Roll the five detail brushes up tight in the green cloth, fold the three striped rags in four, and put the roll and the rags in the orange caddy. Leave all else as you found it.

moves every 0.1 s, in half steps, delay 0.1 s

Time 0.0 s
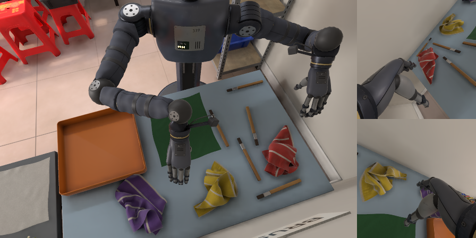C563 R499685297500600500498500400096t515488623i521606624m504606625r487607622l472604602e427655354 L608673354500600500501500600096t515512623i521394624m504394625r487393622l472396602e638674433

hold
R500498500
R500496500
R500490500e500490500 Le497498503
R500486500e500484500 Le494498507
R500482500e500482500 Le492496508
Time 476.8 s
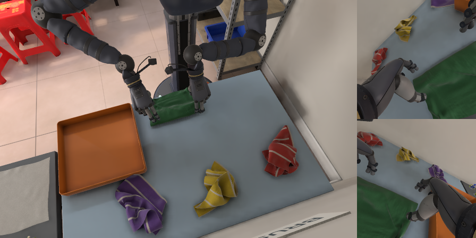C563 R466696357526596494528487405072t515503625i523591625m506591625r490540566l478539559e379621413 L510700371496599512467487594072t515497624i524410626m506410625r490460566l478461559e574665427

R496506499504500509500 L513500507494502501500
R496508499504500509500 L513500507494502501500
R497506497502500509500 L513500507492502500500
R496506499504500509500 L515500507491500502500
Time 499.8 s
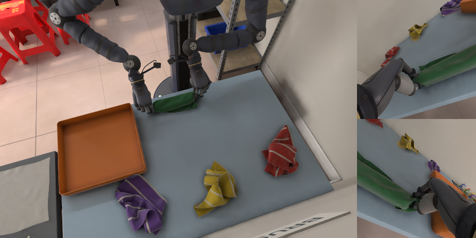C563 R460711366510598481528479406000t517535624i524549625m506545624r490543556l478542551e382634428 L514711385503598479462520590000t514465624i524451625m506454624r490457556l478458551e579672445

Rt498488501i500518501m500521502r500498508l500498504 L500500498t501512501i500482501m500479502r500502508l501502505
Rt499488501i500518499m500517501l500499503 Lt500513501i500483500m500485501l500501503
Ri499510499r500499505 Lt500506501i500491499r500501503l500500502
Rt500494500m500504500l500500502 Lt500502500i500497499r500500502l500500502
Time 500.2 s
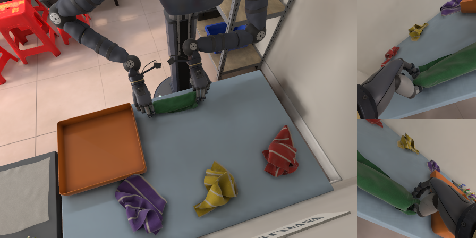C563 R460711366510598481529479406025t515527624i524567626m506568625r490541564l478540556e382634428 L514711385503598479462520590028t515475624i524432626m506432626r490459565l478460557e579672445

Rt500495500
Rt500495501l500500502
Ll501500501
R500502498l501500501
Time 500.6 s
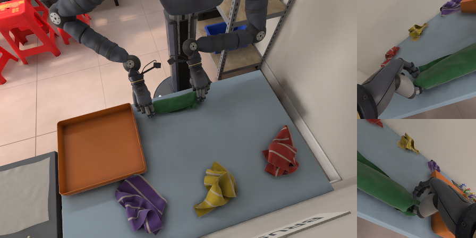C563 R460711366510598481529479406030t515524624i523569626m506570625r490540566l478540558e382634428 L514711385503598479462520590030t515476624i524431625m506431625r490459566l478460558e579672445

R500502498
Rl501500501 L500500498l500501501
R500502498 Le502498492
L501500496
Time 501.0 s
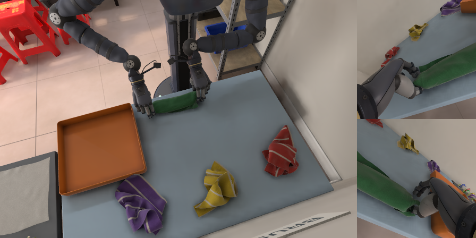C563 R460711365510598481529479406031t515524624i523569626m506570625r490540566l479539559e382634428 L514711385503598479462520590030t515476624i524431625m506431625r490459566l479461559e579672445

R501502496
hold
Rt500499500 L500500498
R500502498 L503498497
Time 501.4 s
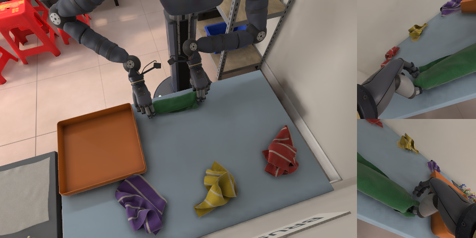C563 R460710365509598481529479406032t515522625i523569626m506570625r490540566l479539560e382634428 L514711384503598479462520590030t515476624i524431625m506431625r490459566l478461560e580672444

R501500496
R499498496t500501500 L504496499
R497494497 L508494502
R492488498 L511490505
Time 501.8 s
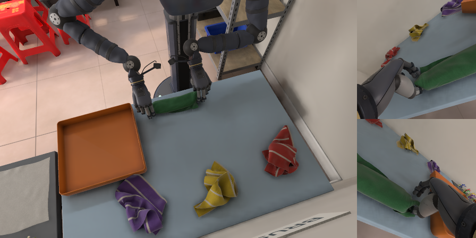C563 R460710364509598481529479406032t515522624i523569626m506570625r490540566l479539560e382634427 L515710384502598479462520590030t515476624i524431625m506431625r490459566l478461560e580672444

R490484498t500501500 L515488506
R488482497t500501500 L517486508
R490482500 L517486508
R490478500502498500500e487464478 L515484507502502500500
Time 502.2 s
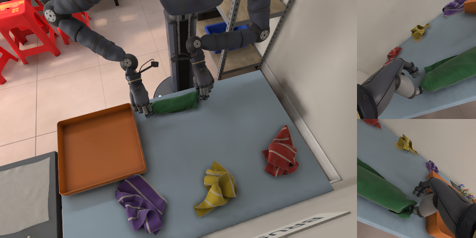C563 R458707364510598481529479406031t515524624i523569626m506570625r490540566l479539560e380630426 L518707385502598479462520590030t515476624i524431625m506431625r490459566l478461560e583671445

R490474498504496501500 L511480507502506500500
R492470498504494501500 L509474504504510501500
R492468500506492501500 L509470504504512501500
R493466503506492499500 L507470506505512503500e525488489
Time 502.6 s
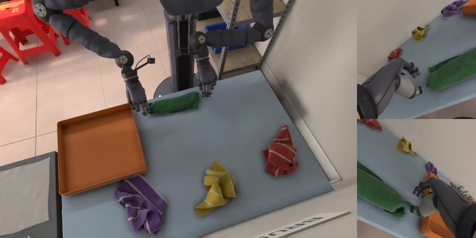C563 R456701364510598484532482407031t515524624i523569626m506570625r490540566l479539560e377622421 L520702387501598481467518593030t515476624i524431625m506431625r490459566l478461560e587670445

R494468501506492499500 L507472506505512503500
R496474501 L505476503503510503500
R496482499502496500500 L503484503502506500500
R498490501 L502492500
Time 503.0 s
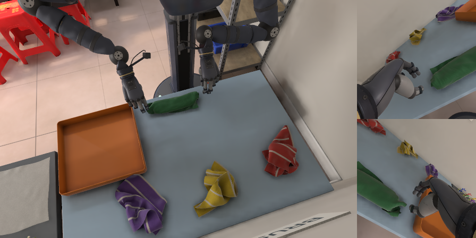C563 R455695364510599488536485408031t515524624i523569626m506570625r490540566l479539560e375609414 L521697388498599484474515595030t515476624i524431625m506431625r490459566l478461560e592668444

R498496500 L500496500
hold
hold
R500500500502500500500t500501500i500499500m500499500 Lt500499500m500501500
